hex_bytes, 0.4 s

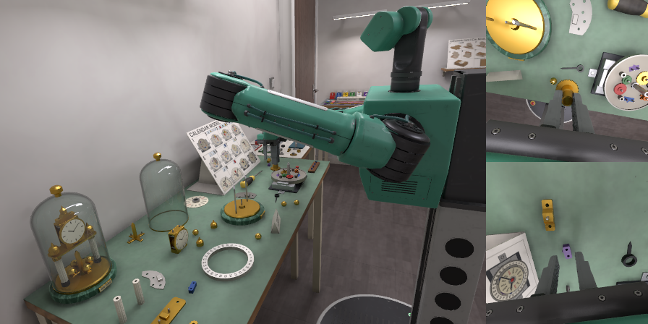R 100 487 1398, -3 99 -11, 94 0 -33, 25. L 97 363 1004, 0 100 -1, 41 1 91, 15. Base. Camera 1383, -2 34 94, 100 7 0

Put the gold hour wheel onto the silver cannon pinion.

800800800800800800C667F8D89810800800800FFF800800800
